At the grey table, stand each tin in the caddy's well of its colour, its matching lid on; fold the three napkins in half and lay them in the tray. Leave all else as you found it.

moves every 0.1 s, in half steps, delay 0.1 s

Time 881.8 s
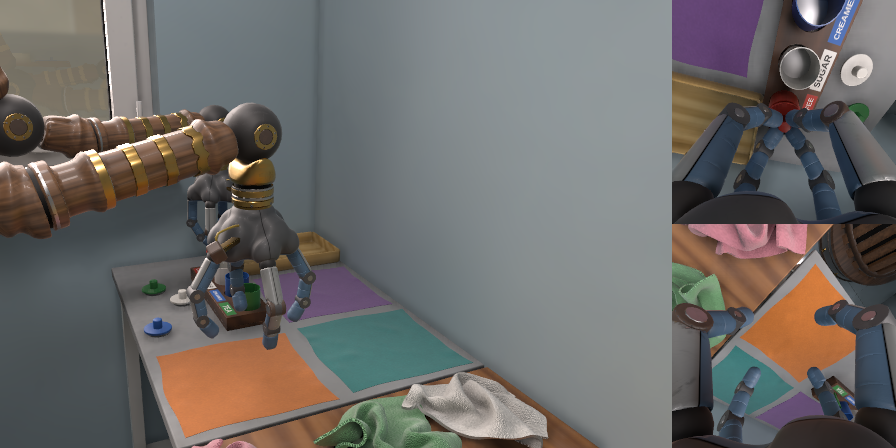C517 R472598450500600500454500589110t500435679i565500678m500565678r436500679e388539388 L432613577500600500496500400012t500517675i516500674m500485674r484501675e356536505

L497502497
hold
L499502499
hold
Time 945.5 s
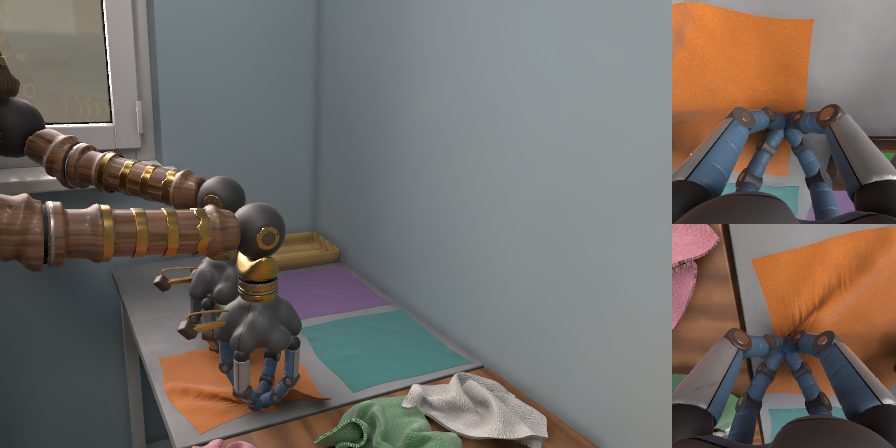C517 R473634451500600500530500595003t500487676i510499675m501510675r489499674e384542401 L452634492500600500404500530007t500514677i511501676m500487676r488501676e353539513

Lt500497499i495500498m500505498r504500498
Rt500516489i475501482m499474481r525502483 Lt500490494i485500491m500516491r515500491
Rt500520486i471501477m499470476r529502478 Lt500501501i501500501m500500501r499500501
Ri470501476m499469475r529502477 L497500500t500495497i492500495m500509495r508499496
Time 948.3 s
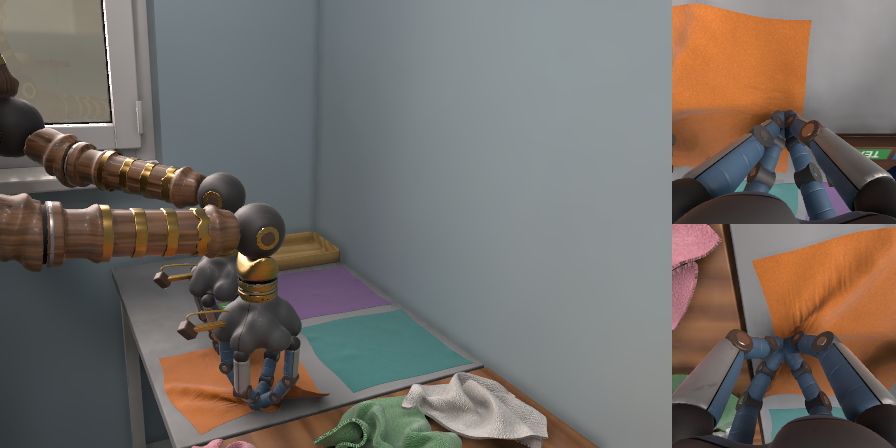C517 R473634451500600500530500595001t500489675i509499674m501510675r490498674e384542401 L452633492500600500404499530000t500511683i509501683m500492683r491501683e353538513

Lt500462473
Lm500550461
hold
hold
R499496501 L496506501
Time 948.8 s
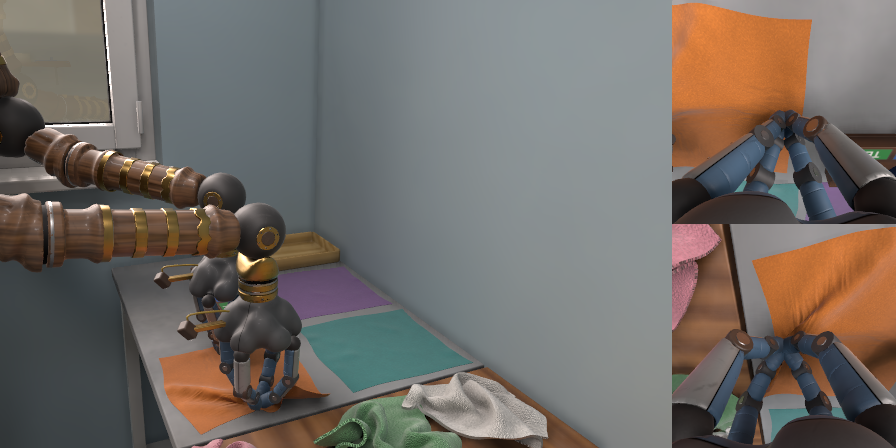C517 R473634451500600500530500595001t500489675i509499674m501510675r490498674e384542401 L452633492500600500404500530000t500511683i508502683m500492683r492501683e353539513

R499492501 L496502501
R497488500 L496496501
R496486498 L496490501
R497482500 L497484500
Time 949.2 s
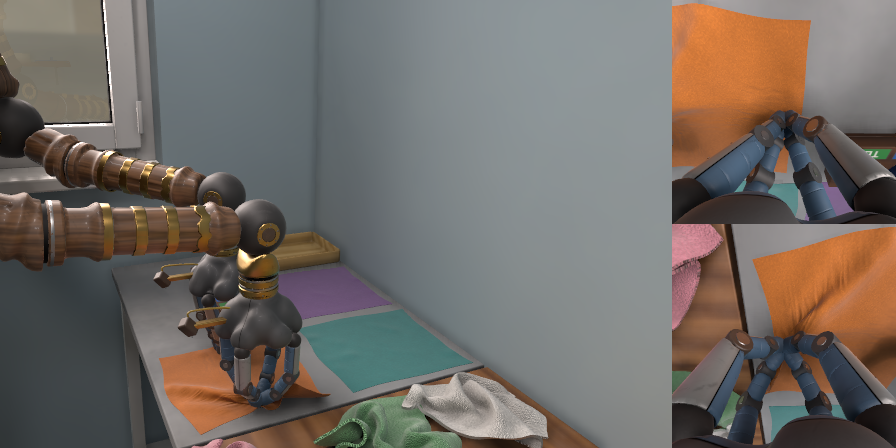C517 R473632451500600500530500595001t500489675i509499674m501510675r490498674e384542401 L452632492500600500404500530000t500511683i508501683m500492683r492501683e352539513

R497480500i470501476 L497480500
R497480500t500495504i506501505m499507504r492502505 L497480500
R497482500t500498504i503501505 L497482500t500495496i495499497m500504497r505499497
R499484501i502501504 L499484501i497499496m500503496r503499496
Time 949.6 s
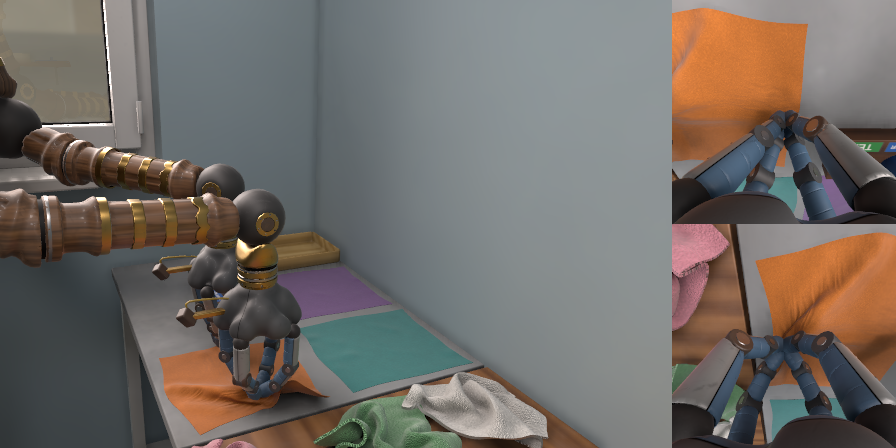C517 R473628451500600500530500595008t500486678i512499678m500513677r487500677e383541400 L452628492500600500404500530001t500511683i509501683m500490684r491501683e351539513

R499486501t500504501i497501501 L499486501
Rt500506500i495500500 Lt500488494i488499491m500513491r512499491
Rt500506499i494500499r499500500 L499496499t500484491i480500487m500521487r520500487
Rt500504498i494499497m500496498r505500498 Lt500488494i484500491m500516491r516500491
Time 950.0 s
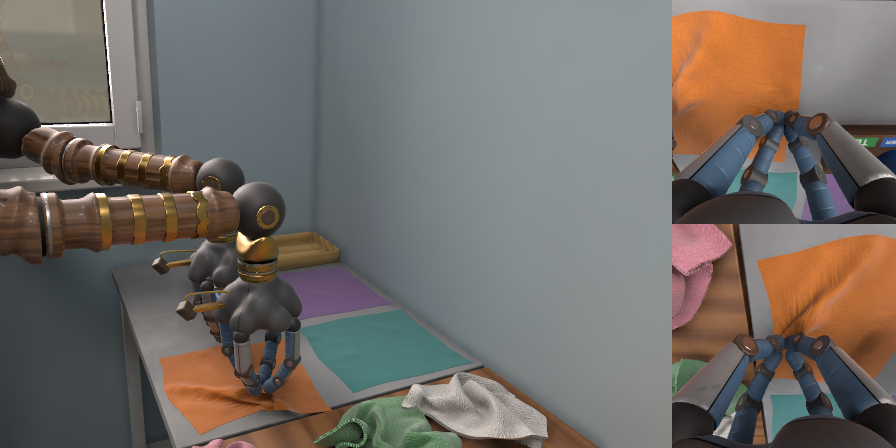C517 R473626451500600500530500595008t500489680i511501680m500517679r483500679e383541400 L452626492500600500404500530001t500510681i510500681m500489682r490499681e351539513

Rt500505497i493499496m500494497r507500497 Lt500493496i491501495m499509494r509500495
Rt500505499i496498499m500497500r503500500 Lt500495497i494501496m499507496r506500496
Rm500496500r503500501
Rt500504499m500496501r503500501 Lm499508496
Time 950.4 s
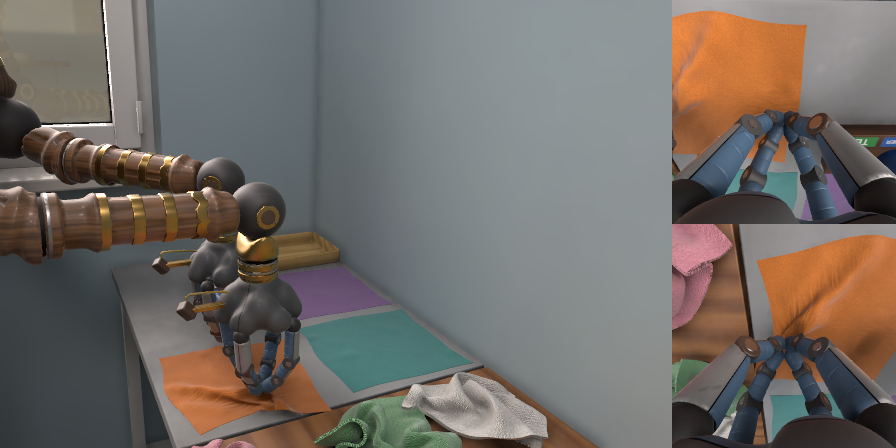C517 R473626451500600500530500595005t500490681i511502681m500515679r486501679e383541400 L452626492500600500404500530003t500511681i511500681m500488682r489499681e351539513

Ri496499498m500494500r506499500 Lt500494496i492500495m500509494r508500495
Rt500503498m501493499r507499499 Lr509500495
R497498500t500504498i495499497m501495498r504500498
R494496497t500507496i491499495m501492495r507500495 L497498500499500499500t500496497i494500496m500507496r506501496
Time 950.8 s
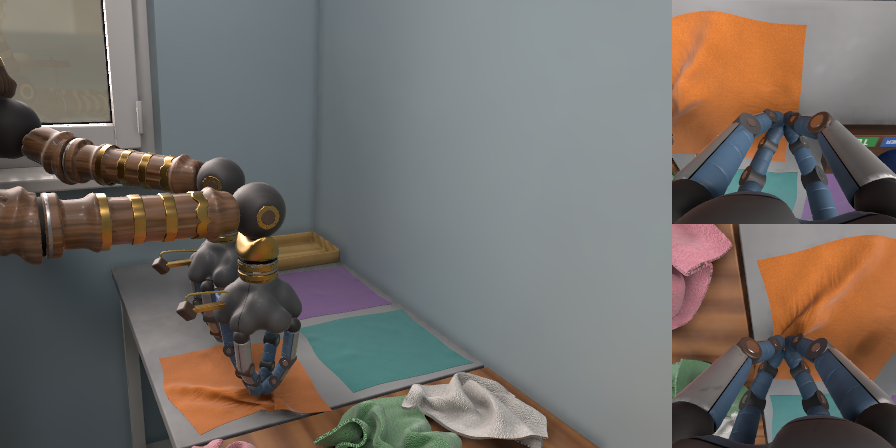C517 R473626451500600500530500595003t500490681i511501681m499513681r488500681e383541400 L452626492500600500404500530003t500510680i511499680m500488681r489499681e351539513

R489494494 L497496500496500498500t500499498i498500497m500503497r502501497
R483490491t500505496i494500496m501495496r506500496 L499494501493500496500t500507499i506500499m500495499r494501499
R479488487t500501498i497500497m501496498r504500498 L499492501492502494500t500502499i502500499m500499499r498500499
R476490487t500495498i504500498m501502499r498500499 L497492500489502494500t500506500i507500500m500494499r493500500
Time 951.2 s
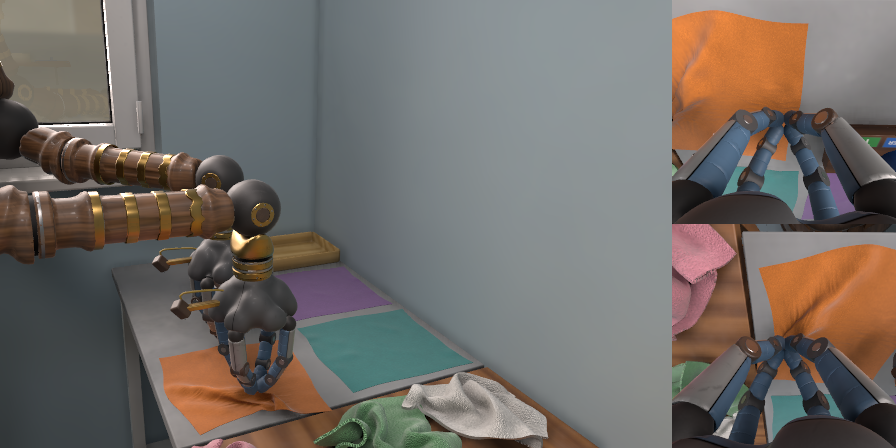C517 R471625450500600500530500595003t500490680i511502680m499513680r488500679e381541398 L452625492502600497405503530008t500514679i513499679m500486679r487500679e350540513

R476492487t500498499i502500499m500499499r500500499 L497492500487502495500t500503500i504500500m500497500r496500500
R474496486t500495499i505500499m500503499r497500499 L499492501487502495500t500508500i508500500m500492500r491500500
R473498489r498500500 L499492501489500494500t500503500i503500500m500497500r497500500
R473502489t500496500i504500500m500504500r497500500 L499492501489500494500t500506500i507500500m500493500r493500500
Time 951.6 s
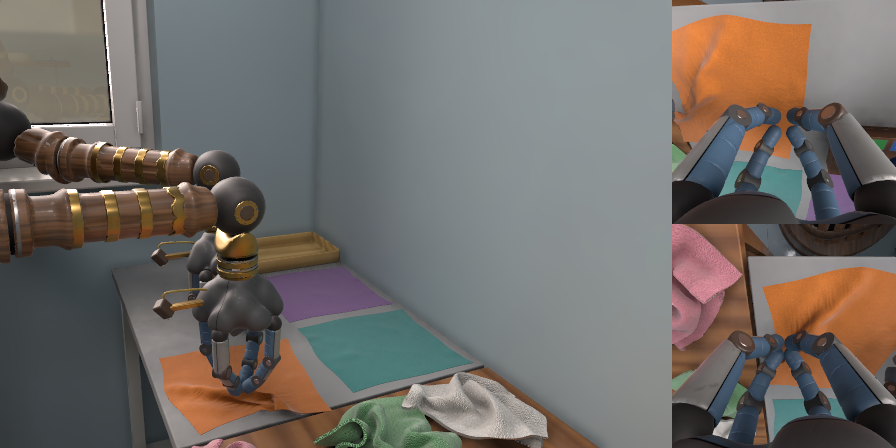C517 R465624446500600500530499595010t500484678i515501678m499514679r485500678e376539393 L452623492506599487405510530021t500521679i520499679m500480679r479500679e345541514

R472504491t500497500i503500500r497500500 L499492501489502494500t500502500i503500500m500497500r497500500
R472506491i503499500m501503500r497500500 L499490501487502493500t500507500i508501500m500492500r492500500
R473508489t500498500i503499500m501503500r497500500 L499490501487502493500t500502500i502501500m500498500r498500500
R476510492i502499500 L499492501489502494500t500507500i507500500m500493500r494500500
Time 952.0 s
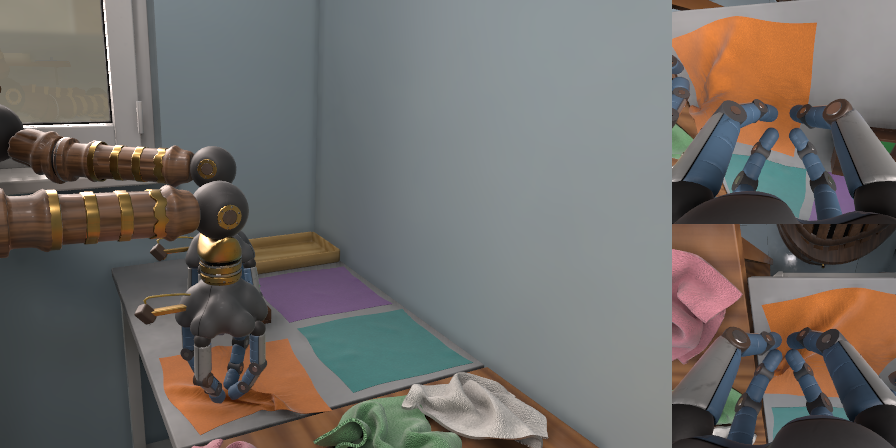C517 R459626444500600500530500595017t500481678i519501678m500518679r482500678e372537390 L453621492511597477406518531033t500526679i526500679m500474679r474500679e342542514

R476510492r498500500 L499492501489500494500t500502500i502500500m500498500r498500500
R482508495m500501500 L499492501489500494500t500507500i507500500m500492500r493500500
R487506498 L499492501489502494500t500502500i503500500m500497500r497500500
R492504497 L499492501487502495500t500507500i507500500m500493500r493500500
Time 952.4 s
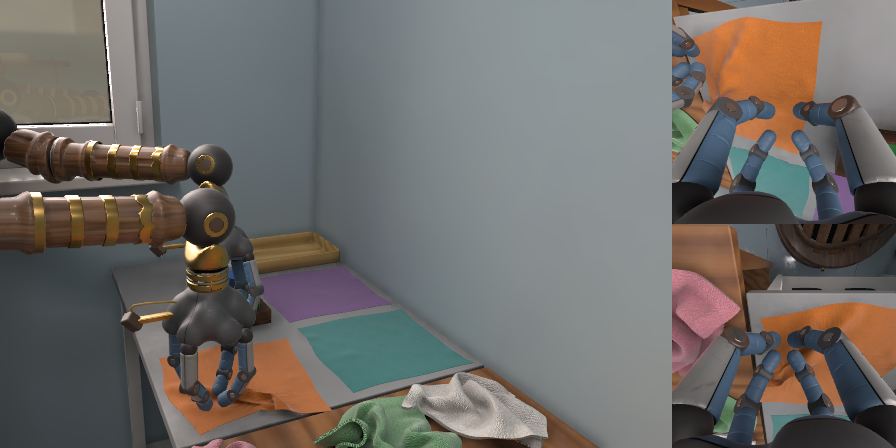C517 R456628443500600500530500595019t500481678i520500678m500520679r480500678e370536388 L453620492515594469408524530044t500532679i531500679m500468679r469500679e339542514

L499492501487502495500t500502500i503500500m500498500r497500500
L499492501487502493500t500507500i507500500m500493500r493500500
L499492501487502493500t500502500i503500500m500497500r497500500
L497492500489500494500t500507500i507500500m500493500r493500500
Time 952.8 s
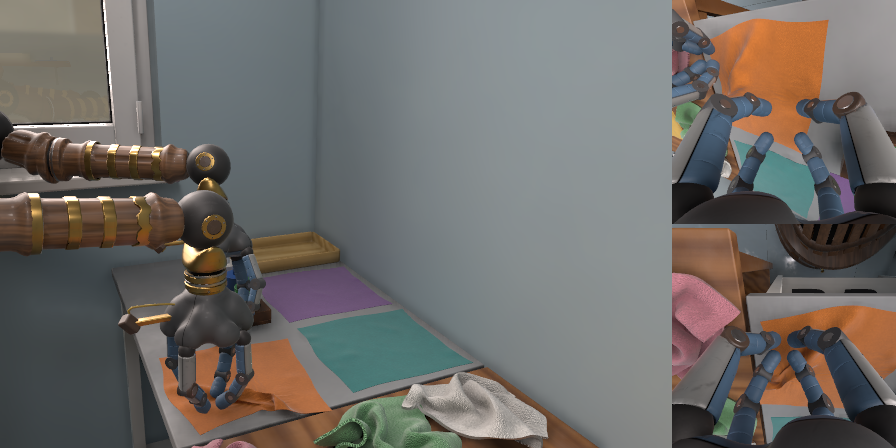C517 R455628443500600500530500595019t500481678i520500678m500520679r480500678e370536387 L453618492518590461409530528054t500537679i536500679m500464679r464500679e338542514

L500494500490500495500t500502500i503500500m500497500r497500500
L500496500492502497500t500507500i507500500m500493500r493500500
L499496501t500510500i511500500m500489500r489500500
L497496500499500499500t500515500i515500500m500484500r484500500
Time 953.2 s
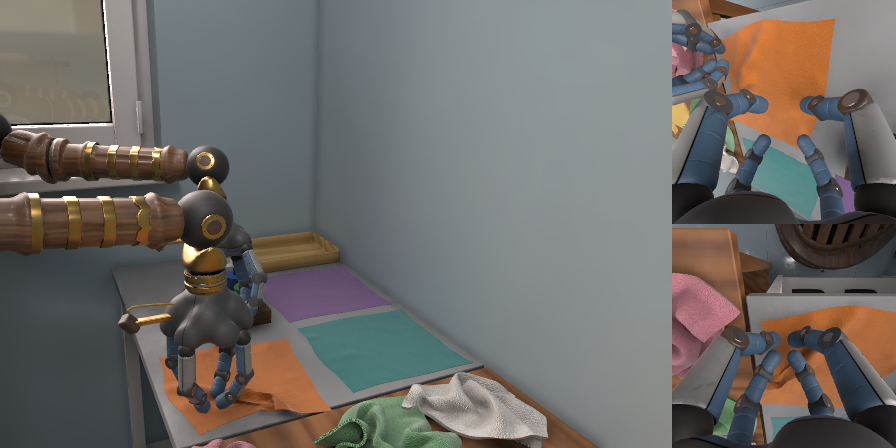C517 R455628443500600500530500595019t500481678i520500678m500520679r480500678e370536387 L454617491520587455410535527066t500543679i543500679m500457679r458500679e337542515

Lt500517500i518500500m500482500r482500500
Lt500516500i517500500m500483500r483500500
Lm500489500
L497500500
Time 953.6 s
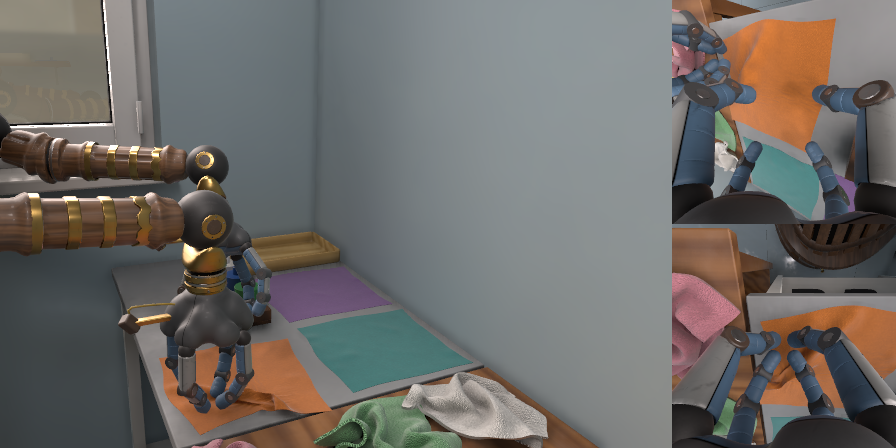C517 R455628443500600500530500595019t500481678i520500678m500520679r480500678e370536387 L454617491521587455410535527109t500565679i564500679m500436679r436500679e336543515

hold
hold
L496500501
hold
hold
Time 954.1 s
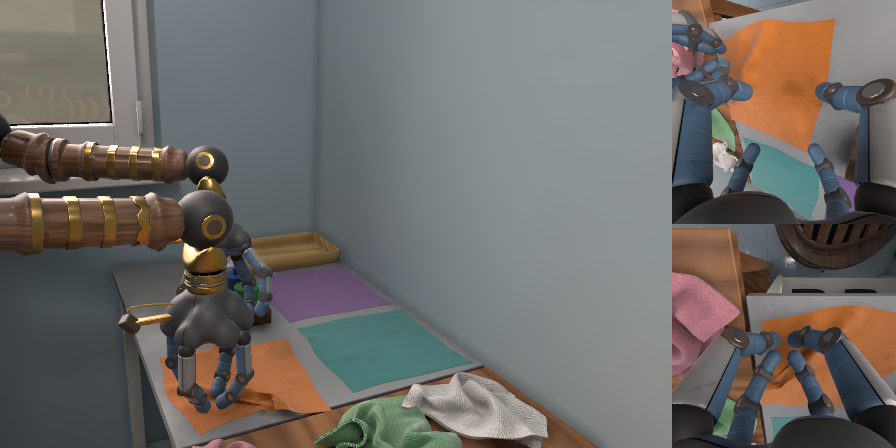C517 R455628443500600500530500595019t500481678i520500678m500520679r480500678e370536387 L454617492521587455410535527112t500566679i566500679m500434679r434500679e336543515

hold
R499508501
R501520501
R501520501
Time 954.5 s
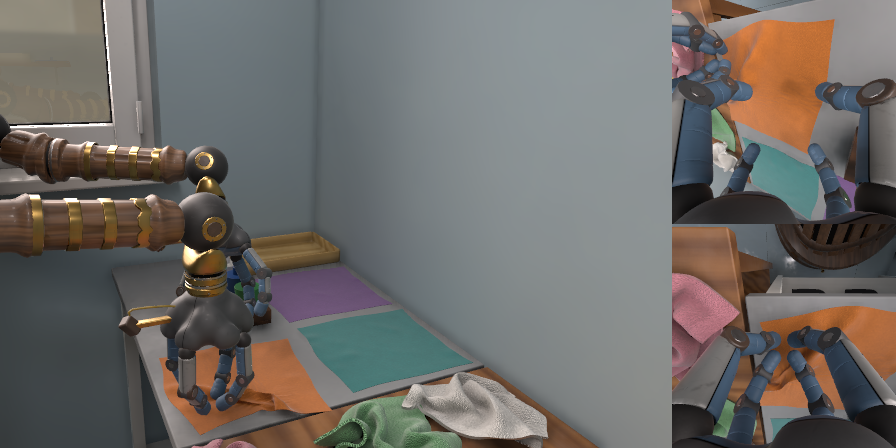C517 R456630443500600500530500595019t500481678i520500678m500520679r480500678e370536388 L454617492521587455410535527112t500566679i566500679m500434679r434500679e336543515

R499516501
R499512501499500499500
R499510501
R497504500
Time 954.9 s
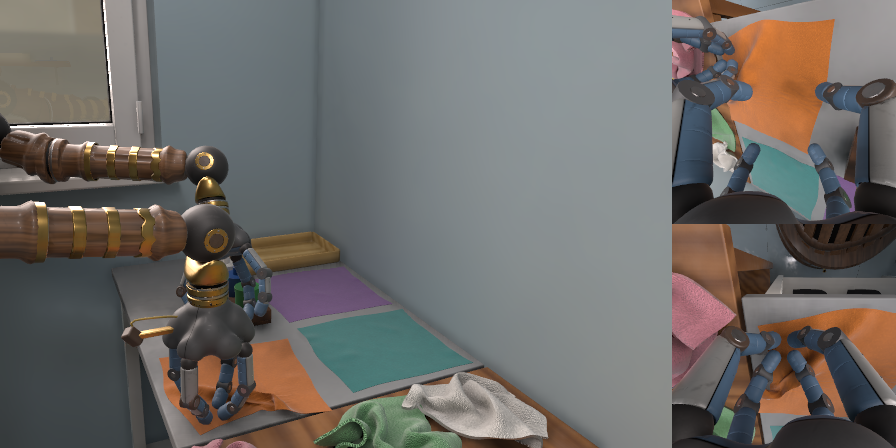C517 R456634443500600500530500595019t500481678i520500678m500520679r480500678e371537389 L454617492521587455410535527112t500566679i566500679m500434679r434500679e336543515

R494500497
R490500495
R487500493t500499501
R486500491
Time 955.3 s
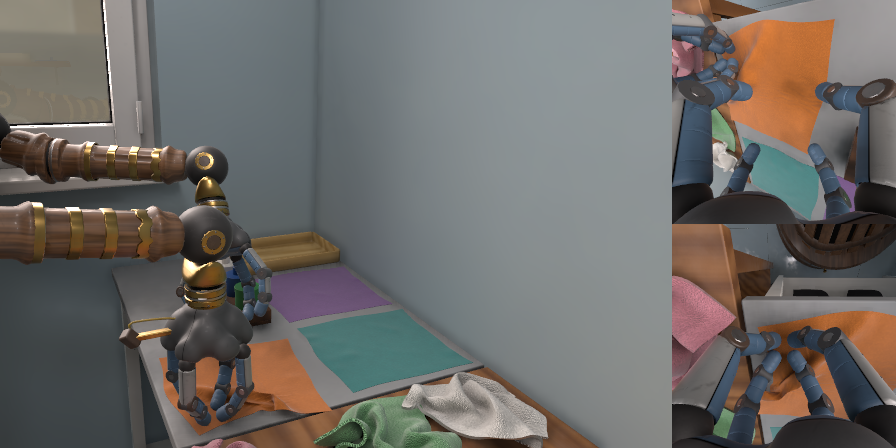C517 R455634442501600500530500595019t500481678i520500678m500520679r480501678e370536388 L454617492521587455410535527112t500566679i566500679m500434679r434500679e336543515

R485500490t500498501r500499501
R483500488
R485500490
R483502491t500498501
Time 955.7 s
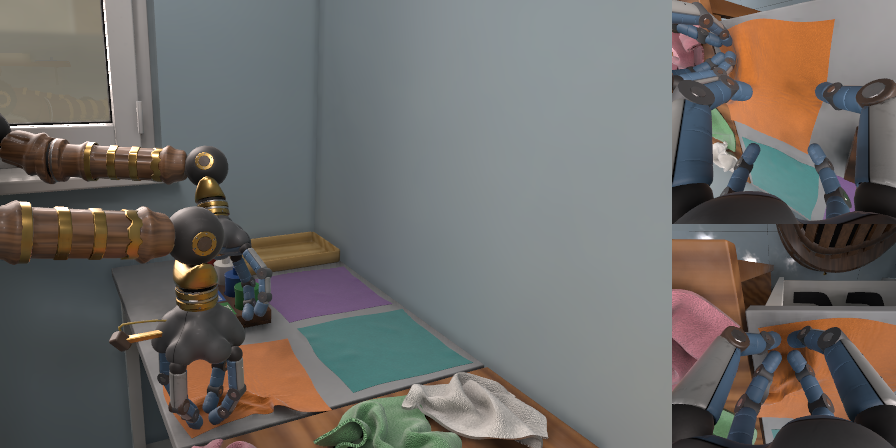C517 R452633440501600500530500595020t500480679i520500678m500520679r480501679e368535386 L454617492521587455410535527112t500566679i566500679m500434679r434500679e336543515

R483502491r500498500
R485502490r500497500
R487502493
R489502494r500496500
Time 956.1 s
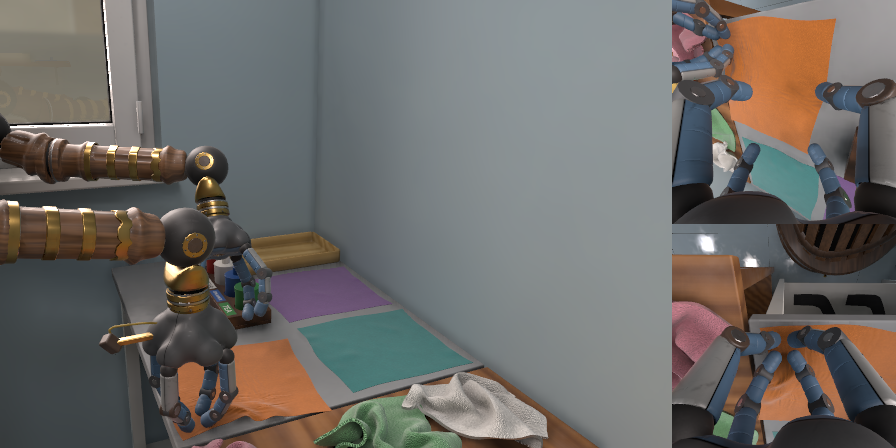C517 R450634438501600500530500595020t500481679i520500678m500520679r480501679e366533384 L454617492521587455410535527112t500566679i566500679m500434679r434500679e336543515

R490502495
R493502496
hold
hold
R496496498t500496501i502500500m500502500r498498500
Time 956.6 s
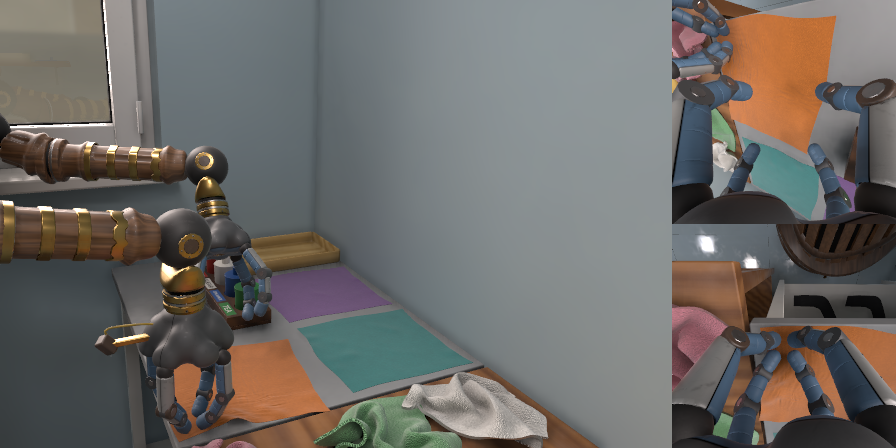C517 R449634438501600500530500595019t500481679i520500678m500520679r481499679e365533383 L454617492521587455410535527112t500566679i566500679m500434679r434500679e336543515

R496490498t500494501i503500500m500503500r496499500
R497482500501500501500t500493500i505500500m500505500r494501500
R499478501t500499499i503500500m500503500r497502500
R501480501504502502500t500496499i507500500m500506500r494502500
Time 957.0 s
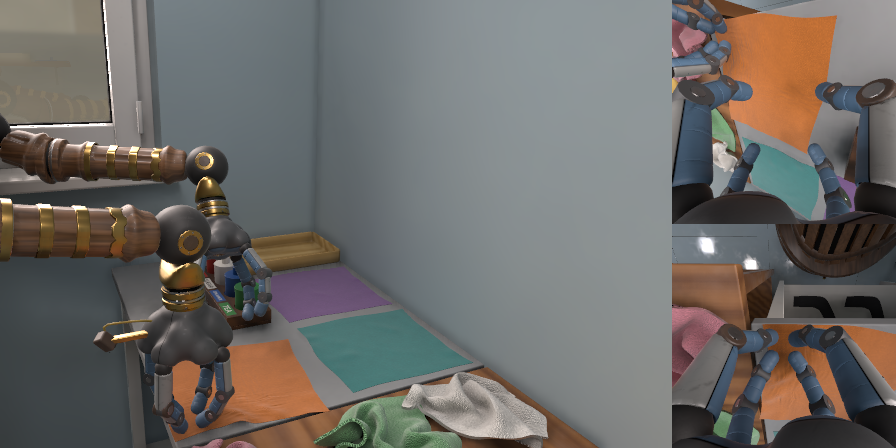C517 R449631438500600500530500595030t500474679i523500678m500523679r476499679e364533383 L454617492521587455410535527112t500566679i566500679m500434679r434500679e336543515

R504482502507502504500t500498500i504500501m500504500r497501500
R507482504510502505500t500494500i508500500m500507500r493500500
R510482507510502505500t500497500i503500500m500503500r496500500
R511484506508502506500t500493500i507500500m500507500r492500500
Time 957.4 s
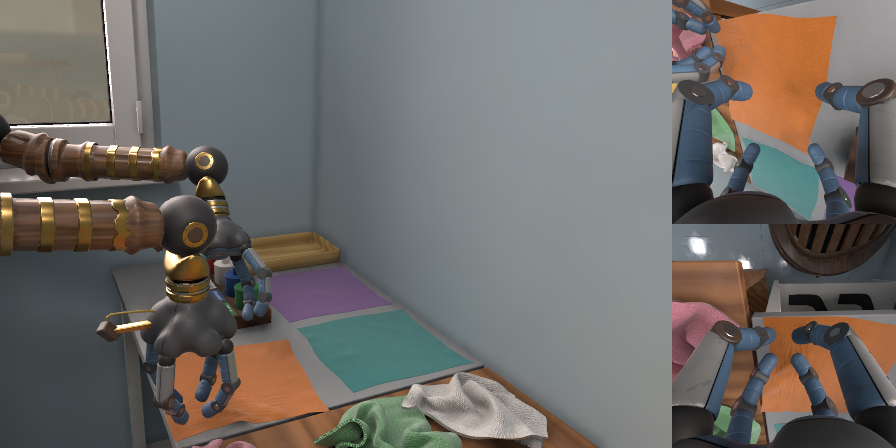C517 R450627439497600506532495595039t500470679i529500678m500529678r471500679e365533383 L454617492521587455410535527112t500566679i566500679m500434679r434500679e336543515

R514486506508502506500t500497500i503500500m500503500r497500500
R515488508510502505500t500493500i508500500m500508500r493500500
R517488509510502505500t500498500i503500500m500504500r497500500
R517490509510502505500t500493500i508500500m500508500r492500500
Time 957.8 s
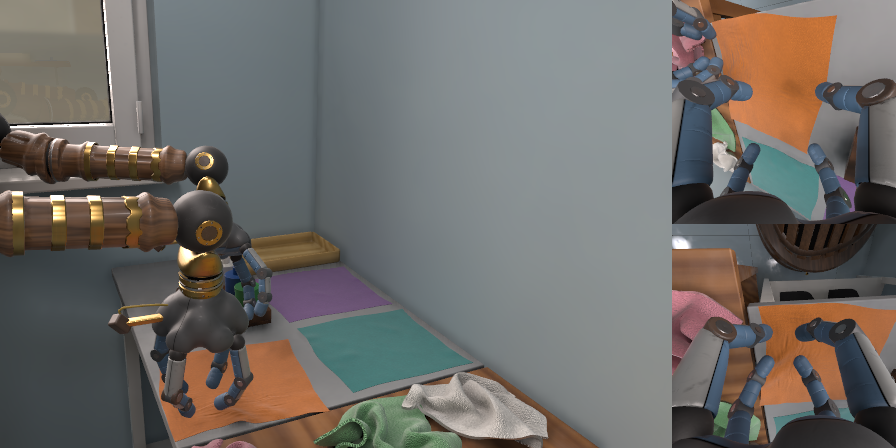C517 R454624440493599513534490594052t500464679i536500678m500535678r465500678e367535386 L454617492521587455410535527112t500566679i566500679m500434679r434500679e336543515

R517490509508502503500t500497500i503500500m500503500r496500500
R517492509507502504500t500493500i508500500m500508500r492500500
R514494509508502506500t500497500i503500500m500503500r497500500
R514496509510502505500t500493500i508500500m500508500r493500500 L499500499
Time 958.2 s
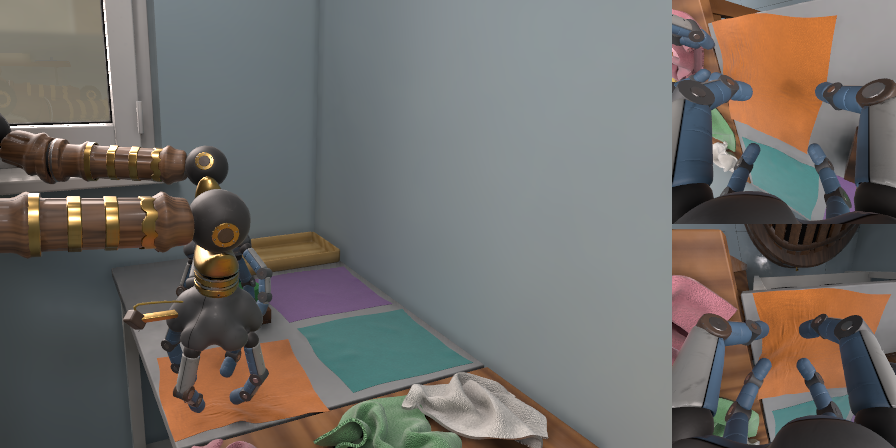C517 R458623443489597520536485592065t500458679i542500678m500542678r458500679e371537389 L454617492521587455410535527112t500566679i566500679m500434679r434500679e336543515

R514496509508502503500t500497500i503500500m500503500r497500500 L499502496
R514496506508502503500t500493500i507500500m500507500r493500500 L497504494
R515496508511502503500t500497500i503500500m500503500r497500500 L499506493499502499500
R517496509511502503500t500494500i507500500m500507500r493500500 L500506492
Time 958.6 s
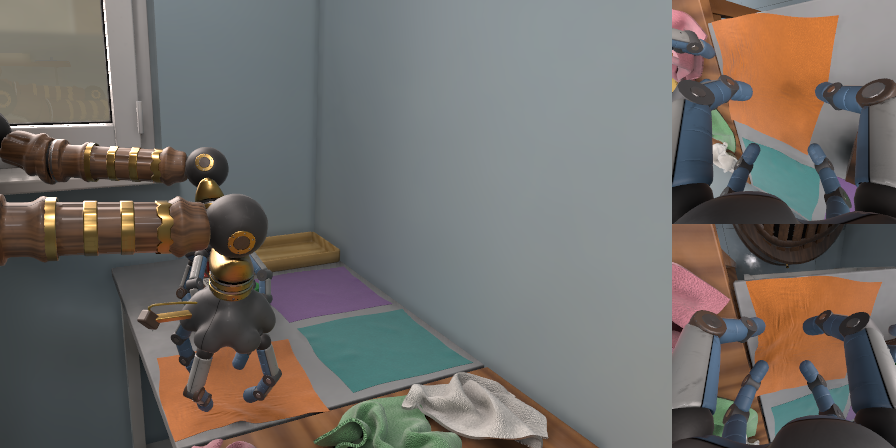C517 R461622445487595527537480590077t500451679i548500678m500548679r452500679e374538392 L454618491521587455410535527112t500566679i566500679m500434679r434500679e336542515

R517498509508502503500t500497500i503500500m500503500r497500500 L502506493500502500500
R515498510508502503500t500494500i506500500m500506500r494500500 L502506493
R517498509510502502500t500497500i503500500m500503500r497500500 L500506492
R514498509510502502500t500495500i506500500m500506500r494500500 L500506492500502500500
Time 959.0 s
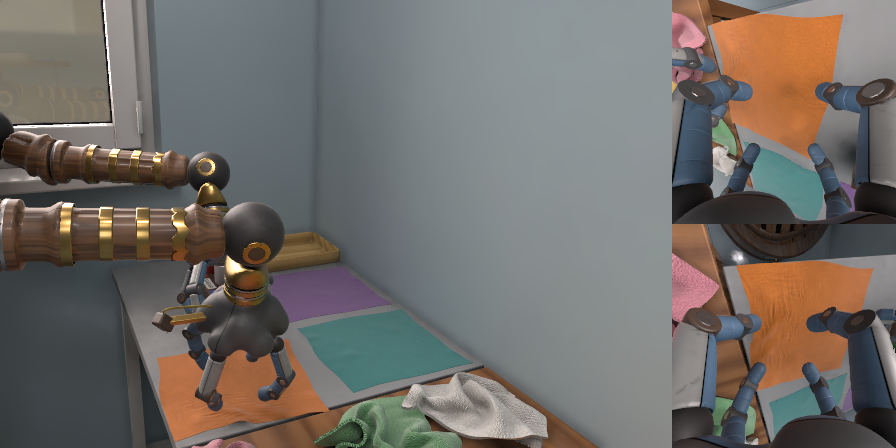C517 R466622447485593534539474588089t500446679i554500679m500554679r446500679e377540396 L455620489520587454411535528112t500566679i566500679m500434679r434500679e338542515

R512496510508502503500t500498500i503500500m500503500r497500500 L500506492
R511498509510502505500t500495500i506500500m500506500r494500500 L500506492
R510500507510502505500t500497500i503500500m500503500r497500500 L497508491500502500500
R504498507510502502500t500494500i506500500m500506500r494500500 L499508490
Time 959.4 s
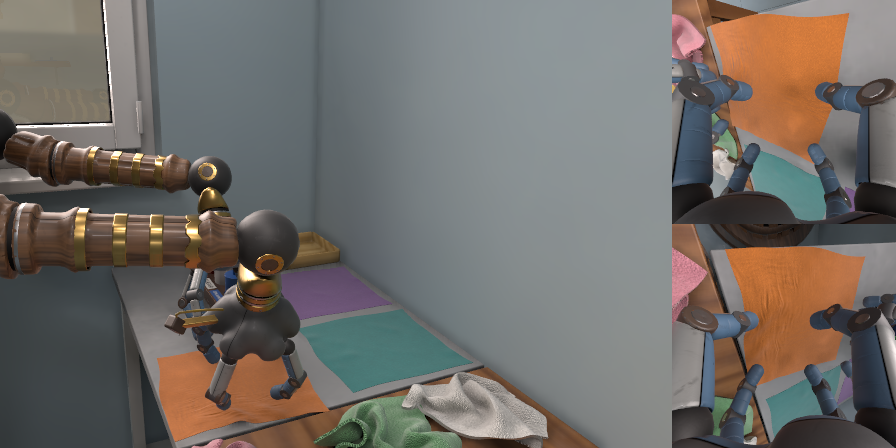C517 R469621449482589542542468585099t500441679i559500679m500559679r441500679e381541399 L455622487519587454411535529112t500566679i566500679m500434679r434500679e339542515

R498500507510502502500t500497500i503500500m500503500r497500500 L500508492
R495504510t500495500i505500500m500505500r495500500 L500506492
R494510511t500498500i503500500m500503500r497500500 L497506491500502500500
R494512508t500497500i503500500m500503500r497500500 L497504494
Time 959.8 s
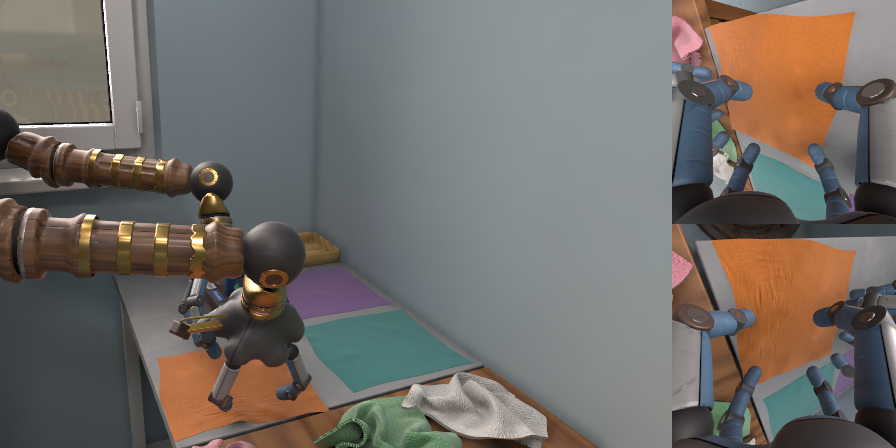C517 R469622451482587547543464583108t500436679i564500679m500564679r436500679e381541399 L456624485519587454411535530112t500566679i566500679m500434679r434500679e340542515

R494510505r498500500 L500502497
R496510504 L500504500
R496510501 L497508500
R497510500 L497510500
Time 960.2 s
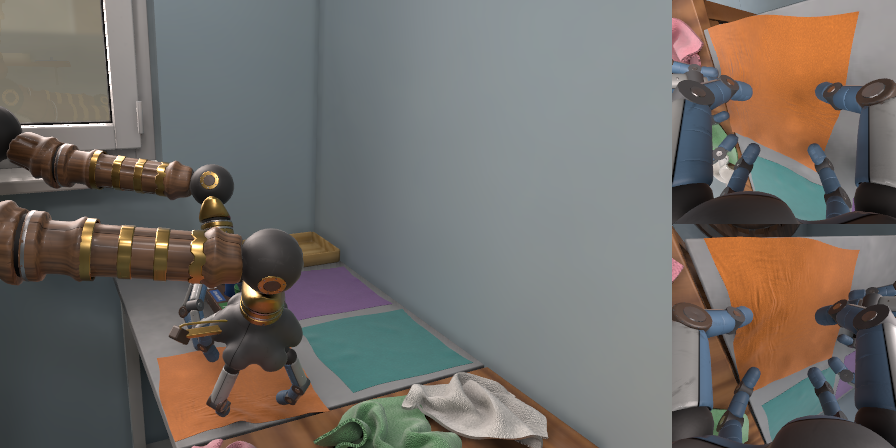C517 R468625452482587546543465583112t500434679i565500679m500566679r434500679e381541400 L456625484518587454411535531112t500566679i566500679m500434679r434500679e341542515

R497508500 L497508500
R499506501 L499506501
R499506501 L499506501
R497504500 L497506500
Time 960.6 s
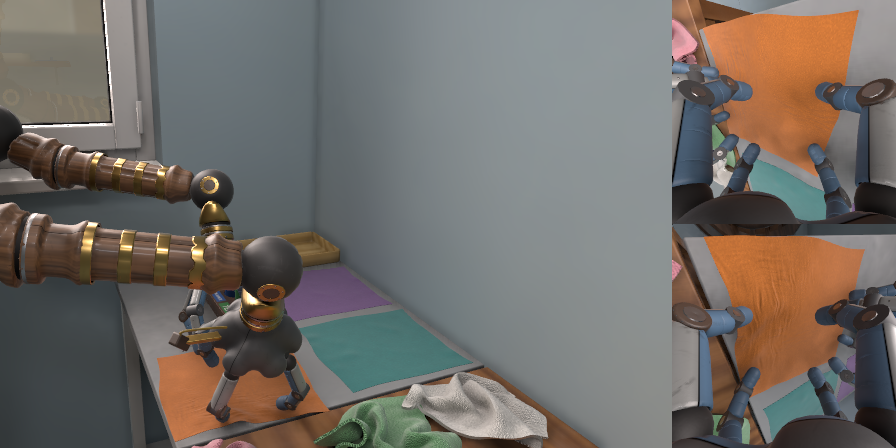C517 R468627453482587547543464583112t500434679i566500679m500566679r434500679e382541400 L456627484518587454411535531112t500566679i566500679m500434679r434500679e342542515

R497502500 L497504500
R497502500
hold
Lr500501500
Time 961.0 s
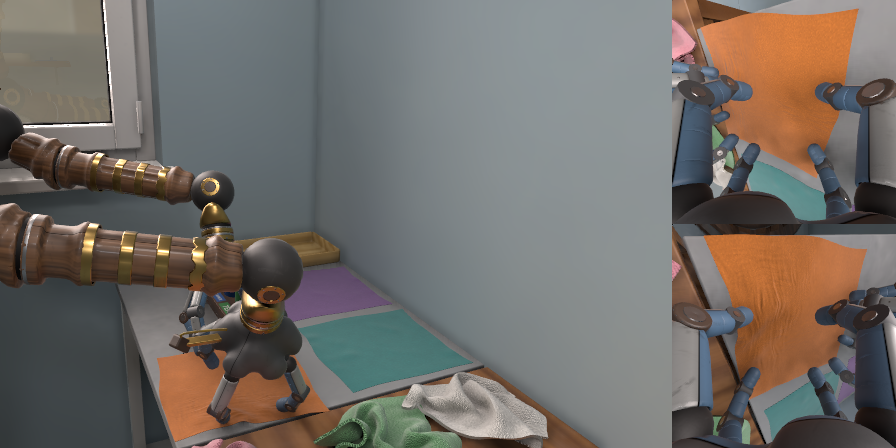C517 R468628452482587546543465583111t500435678i566500679m500566679r434500679e382541400 L456628484518587454411535531112t500566679i566500679m500434679r434499679e342541515

hold
Lt500498500i498500500m500502500r502501500
R497502500t500504500i494500500m500494500r506500500 L497504500t500496500i494500500m500506500r506501500
R499502499499500499500t500508499i488500498m500488498r513500498 L496504501501500499500t500492499i488500498m500512498r512501498
R499504499497500497500t500512498i483500497m500483497r517500497 Lt500488498i484500497m500516497r516500497
R499502499497500497500t500512498i485500497m500485497r515500497 L497504500503500500500t500488498i485500497m500515497r515500497
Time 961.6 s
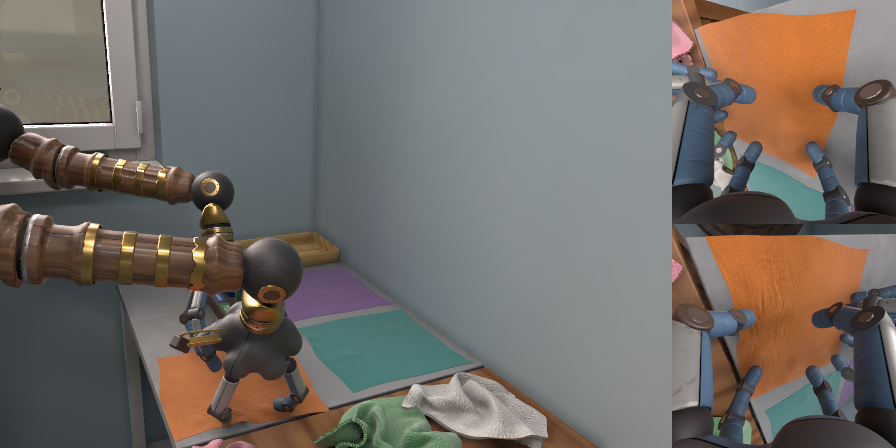C517 R469629452482588545543466584093t500443678i555500677m500555677r446500677e382541400 L456629484518587455411534531093t500558678i555500677m500445677r445500677e342542515

R499500499t500498501i505500502m500505502r495500502 L497502503t500502501i505500502m500495502r495500502
R499500499497500500500t500496502i508500503m500508503r492500503 L497500503503500500500t500504502i507500503m500493503r493500503
R499500499496500498500 L497500503503500500500
R499500499t500501501i500500501m500500501r500500501 L496502501503500500500t500500501i500500501m500500501r500500501
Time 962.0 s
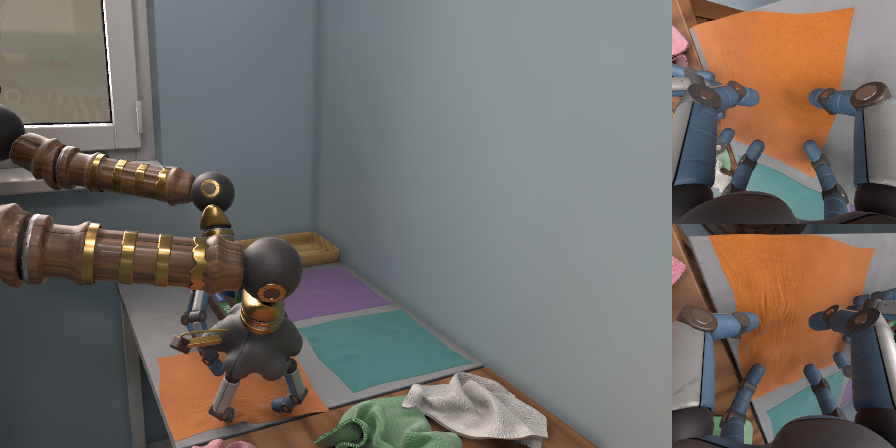C517 R469629452483589543543467584094t500444678i557500679m500557679r443500679e382541400 L456629485517588457411533532093t500556678i557500679m500443679r444500679e342541515

R497502497497500497500t500503500i494500499m500494499r506500499 L494504503504500502500t500498500i494500499m500507499r506500499
R499502496496500498500t500507498i487500497m500487497r513500497 Lt500494499i487500497m500513497r512501497
R500502497t500510498i483500496m500483496r517500496 L497504503503502500500t500490498i483500496m500517496r517501496
R500502500499500499500t500509498i486500497m500486497r514500497 L498502504503500500500t500490498i486500497m500514496
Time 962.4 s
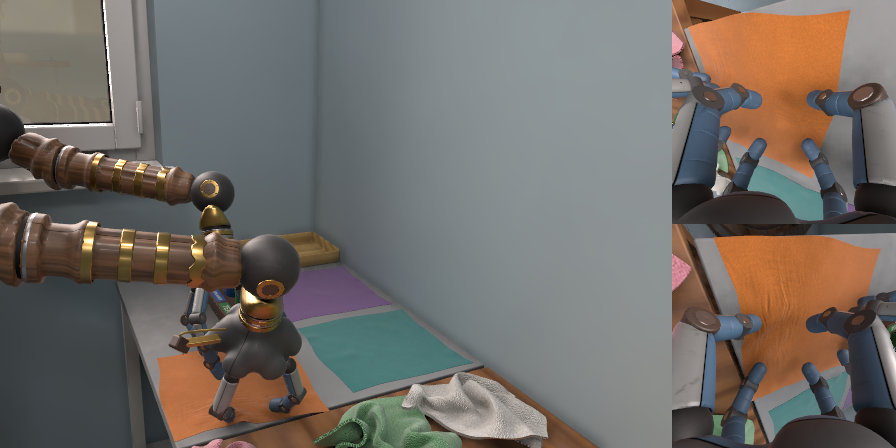C517 R469630451483590541542469585075t500451677i546500676m500546676r455500676e382541400 L455630485516590459411531533074t500549677i545500676m500455677r455500676e343541515

R499500499497500497500t500508499i490500498m500490498r510500498 L497500503503500500500t500492499i490500498m500510498r510500498
R497500497496500498500t500497502i508500503m500508503r492500503 L496500501503500500500t500504502i508500503m500491503r492500503
R497500497496500498500 L497500500504500502500m500489504
Rt500497502i507500503m500507503r492500503 L497500500t500503502i508500503m500492503r492500503
